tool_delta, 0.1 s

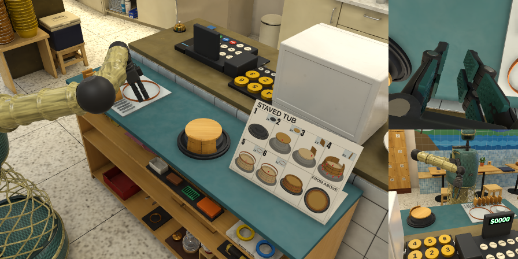R -240 915 1399, 34 94 -2, -30 13 94, 25. Camera 1052, 0 62 78, 100 0 0

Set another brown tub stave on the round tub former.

R527557483494499485503
